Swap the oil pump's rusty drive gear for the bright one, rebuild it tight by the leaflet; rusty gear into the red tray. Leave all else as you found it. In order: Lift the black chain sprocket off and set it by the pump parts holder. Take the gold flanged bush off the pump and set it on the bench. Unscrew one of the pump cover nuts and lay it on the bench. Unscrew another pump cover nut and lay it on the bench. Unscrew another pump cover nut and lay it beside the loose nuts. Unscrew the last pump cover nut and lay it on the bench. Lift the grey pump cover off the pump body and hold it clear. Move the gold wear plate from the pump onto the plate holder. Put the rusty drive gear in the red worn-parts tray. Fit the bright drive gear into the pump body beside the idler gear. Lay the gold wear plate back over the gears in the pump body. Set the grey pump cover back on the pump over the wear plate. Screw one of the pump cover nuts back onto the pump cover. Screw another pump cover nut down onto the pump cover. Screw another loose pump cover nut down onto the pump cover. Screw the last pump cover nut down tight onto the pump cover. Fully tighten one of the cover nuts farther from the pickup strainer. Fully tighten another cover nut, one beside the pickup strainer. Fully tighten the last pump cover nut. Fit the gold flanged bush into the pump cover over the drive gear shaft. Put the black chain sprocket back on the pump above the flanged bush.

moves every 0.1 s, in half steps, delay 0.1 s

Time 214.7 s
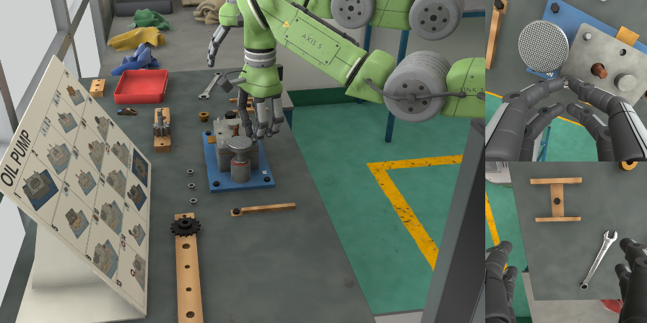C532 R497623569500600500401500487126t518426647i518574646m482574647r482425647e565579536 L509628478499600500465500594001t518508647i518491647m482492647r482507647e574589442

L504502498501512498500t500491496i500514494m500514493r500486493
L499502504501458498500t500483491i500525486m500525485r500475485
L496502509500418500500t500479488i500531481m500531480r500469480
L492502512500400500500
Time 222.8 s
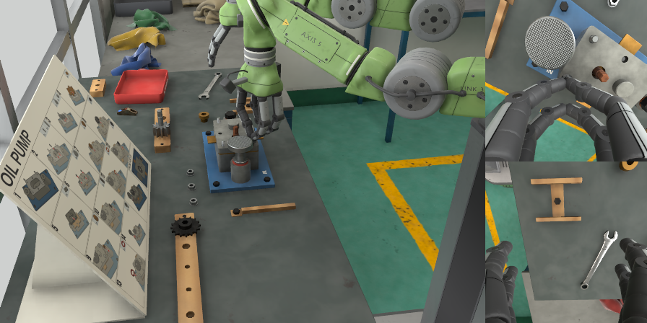C532 R497623569500600500401500487126t518426647i518574646m482574647r482425647e565579536 L508627480500600499426500567000t519506646i518492646m482495646r482505646e572584444

L488502504502402501500t500479488m500529482
L493502500502440501500t500485492i500524487m500522488r500478487
L499500497500486500500t500497497i500509495m500506496r500494496
L508500496500538500500t500505500i500497500m500494500r500505500
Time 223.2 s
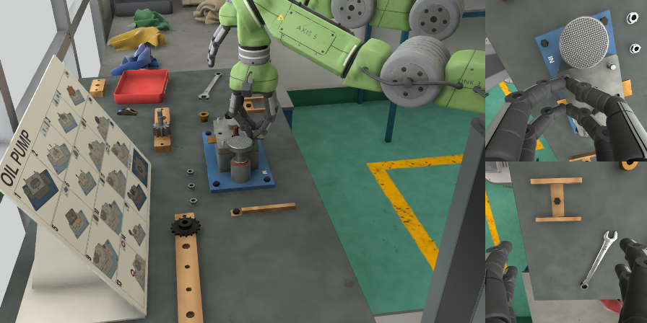C532 R497623569500600500401500487126t518426647i518574646m482574647r482425647e565579536 L506627481500600500402500519000t519506646i518493646m482495646r482505646e572582444

L513500492500580500500t500506501i500495501m500493501r500506501
L514500490502598501500i500494501
L513500487501602498500t500499501i500501501m500501501r500498501
L512500486500602500500t500495500i500504500m500504500r500495500
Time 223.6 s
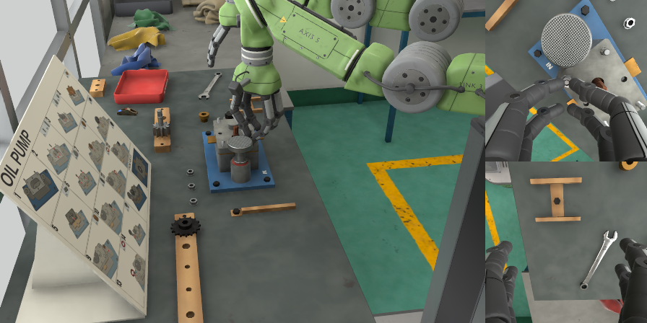C532 R497623569500600500401500487126t518426647i518574646m482574647r482425647e565579536 L508628480500600500428500569007t519511647i518489647m482489647r482511647e573585443

L510500485500596500500t500499500m500505500r500494500
L508502491500558500500t500499499i500502499r500498499
L504502498500512500500t500491496i500514494m500512494r500487494
Re497498501 L499502504501460498500t500483492i500524487m500524487r500476486e494500506
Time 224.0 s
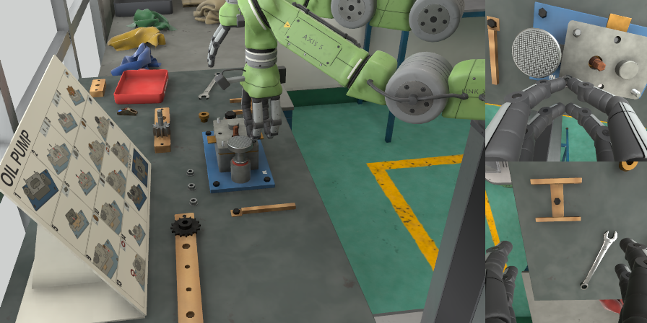C532 R497623569500600500401500487126t518426647i518574646m482574647r482425647e565579536 L509627477499600500473500596001t519508646i518491647m482493647r482507647e574588442

L495502511501418498500t500478488i500531481m500531480r500469480
L494502513500398500500
L490502510500396500500m500529481
L487502508500396500500
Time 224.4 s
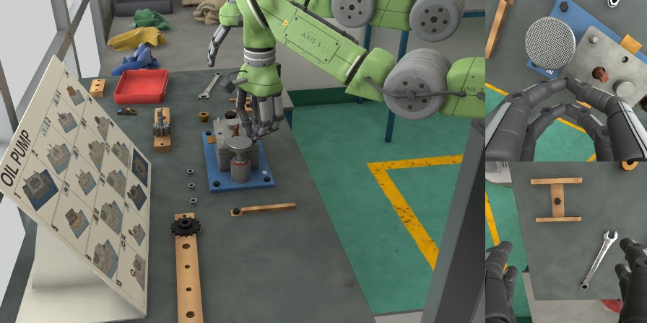C532 R497623569500600500401500487126t518426647i518574646m482574647r482425647e565579536 L508627480500600500426500567000t519506646i518493646m482495646r482504646e573585443

L488502504500402500500t499480488m500528482r500471481
L492500502502438501500t499486492i500523487m500521488r500479487
L498500499502484501500t499497498i500508496m500506496r500494496
L508500496502538501500t500505500i500497500m500495500r500506500
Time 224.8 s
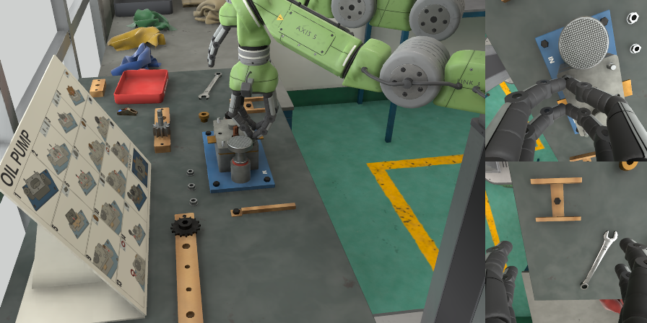C532 R497623569500600500401500487126t518426647i518574646m482574647r482425647e565579536 L506627481500600500402500519000t519506646i518493646m482495646r482505646e571582444

L513500495500580500500t500506501i500495501m500494501r500507501
L514500490500598500500i500494501
L513498487500602500500t500499501i500501501m500501501r500499501
L512500486500602500500t500496500i500504500m500504500r500496500
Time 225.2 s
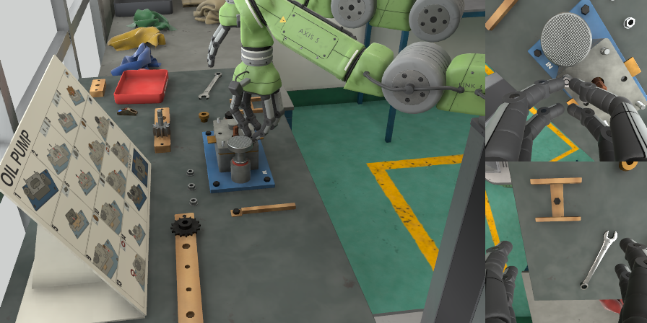C532 R497623569500600500401500487126t518426647i518574646m482574647r482425647e565579536 L508627480500600500422500562006t519511646i518489646m482490646r482510646e573585443

L512500486500594500500t500495500m500505500r500495500
L508502491500558500500t500495500i500506500m500505500r500495500
L502502497501512498500t500496498i500508497m500506497r500493497
L499502504501460498500t500488494i500520490m500519490r500481490
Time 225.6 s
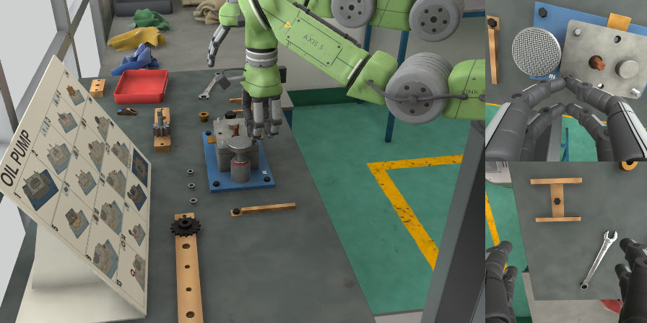C532 R497623569500600500401500487126t518426647i518574646m482574647r482425647e565579536 L509627478499600500473500596000t519506647i518492647m482493647r482507647e574588442

L495504511500418500500t500480488i500531481m500530481r500470481
L492502512500398500500t500477487i500532479m500531480r500469480e493484507
L490502510500394500500e488486507
L487502508500396500500
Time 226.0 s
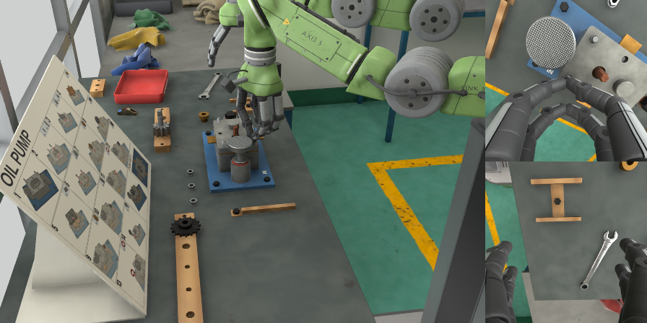C532 R497623569500600500401500487126t518426647i518574646m482574647r482425647e565579536 L508627479500600500432500573000t519506646i518493647m482495646r482505646e573585443

L488502504502404501500i500532480m500530481r500470481
L493502500502438501500t499484491i500525486m500522487r500478487
L498502499502486501500t499496497i500508495m500506496r500494496
L506500494500540500500t499505500i500496499m500494500r500506500
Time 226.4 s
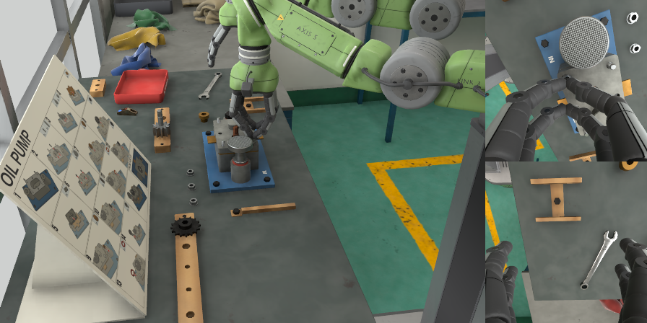C532 R497623569500600500401500487126t518426647i518574646m482574647r482425647e565578536 L506627481500600500402500520000t519506646i518493647m482495646r482505646e571582444

L513500492500580500500t499506501i500495500m500493501r500507501
L514500490500598500500t500506501i500495501
L515500488500602500500t500498501i500501501m500501501r500499501
L513500487500602500500t500495500i500504500m500504500r500496500
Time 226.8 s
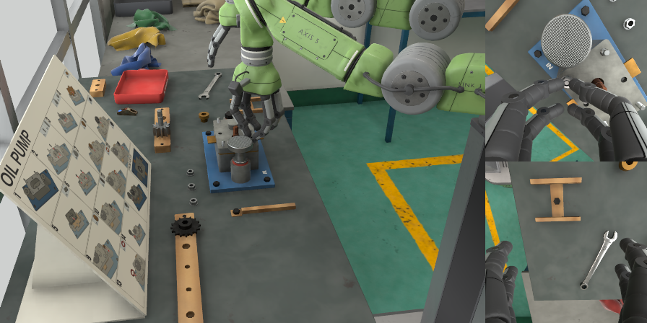C532 R497623569500600500401500487126t518426647i518574646m482574647r482425647e565578536 L507627480500600499422500562006t518511647i518489646m482489646r482511646e573585443

L512500486501596498500t500499500i500505500m500505500r500495500
L507502490501560498500t500502500i500499500m500505500r500495500
L503502495500522500500t500495498i500507497m500506497r500493497
Lt500485493i500519490m500518490r500482490
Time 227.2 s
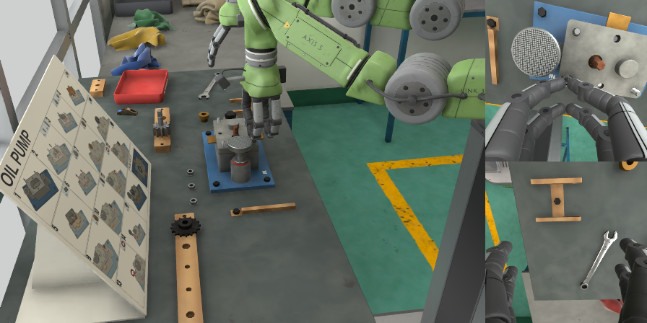C532 R497623569500600500401500487126t518426647i518574646m482574647r482425647e565578536 L509627478500600500474500596002t518509647i518491647m482493647r482507647e574588442

Lt500477488i500529483m500528482r500472482
Lt500479488i500530481m500529481r500471481
Lm500528482
L502502501501488498500r500472482
L498502506501452498500
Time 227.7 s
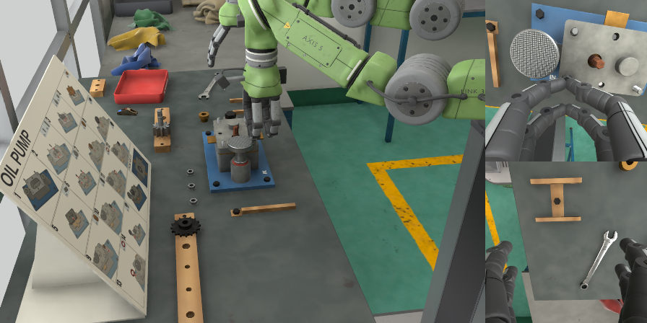C532 R497623569500600500401500487126t518426647i518574646m482574647r482425647e565578536 L509627477500600500475500597000t518506646i518492646m482495645r482505645e574589442

L496502509500418500500
L492502512500400500500
L490502510500396500500
L488502507502394501500
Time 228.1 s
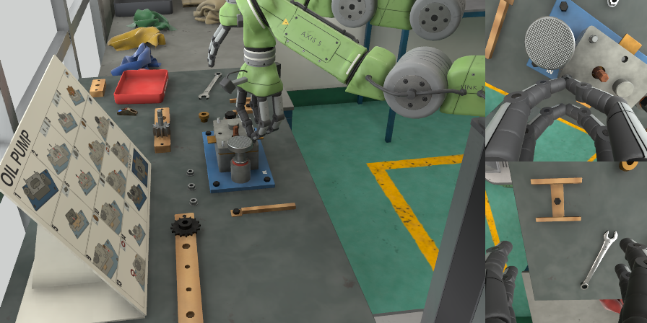C532 R497623569500600500401500487126t518426647i518574646m482574647r482425647e565578536 L508627480500600500426500567000t518506646i518492646m482495645r482505645e572584443

L488502504502402501500i500530482
L493500500500438500500t500486492i500523487m500520488r500480488
L498500499500486500500t500497498i500508496m500505497r500495497
L508500496500538500500t500505501i500497501m500495501r500506501
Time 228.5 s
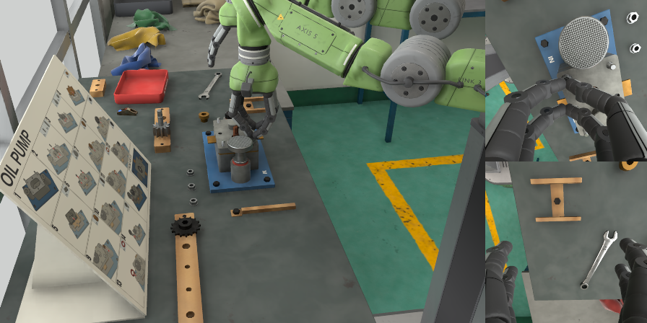C532 R497623569500600500401500487126t518426647i518574646m482574647r482425647e565578536 L506627481500600500402500520000t518506646i518492646m482495645r482505645e571581444

L513500492502580501500t500507501i500495501m500493501r500507501
L514498490502598501500t500506501
L515500488500602500500t500498501i500501501m500501501r500498501
L512500486500602500500i500504500
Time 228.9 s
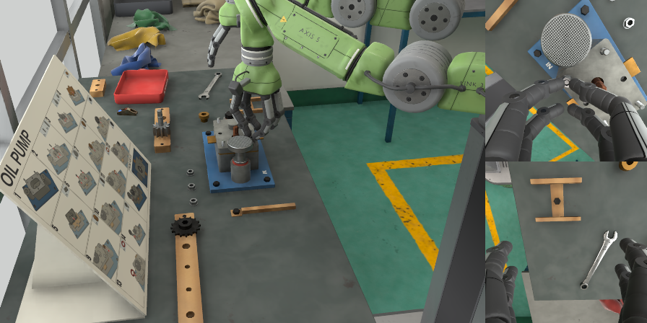C532 R497623569500600500401500487126t518426647i518574646m482574647r482425647e565578536 L508627480500600500428500569007t518512647i518489647m482489646r482511646e573585443

L510502485500596500500t500495500i500505500m500504500r500495500
Re497498501 L507502490500558500500t500501500i500500499m500505500r500495500e498522499
L504502498500512500500t500494498i500508497m500507497r500492497
L499502504501458498500t500486493i500520490m500519490r500481490
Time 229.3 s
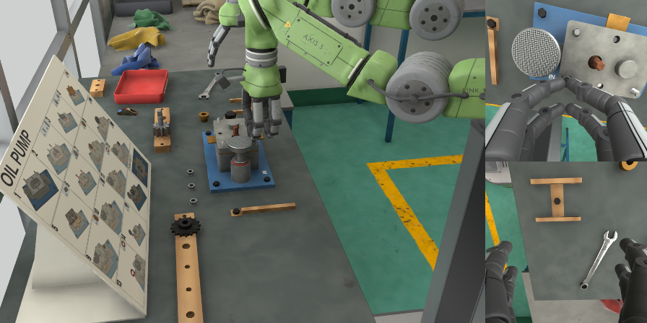C532 R497623569500600500401500487126t518426647i518574646m482574647r482425647e565578536 L509627478499600500473500596000t518507646i518491647m482492647r482507647e574589442

L496502509501418498500t500479489i500530483m500529482r500471482
L492502512498400499500t500479488i500532481m500530481r500470480
L490502510500396500500
L488502507500394500500
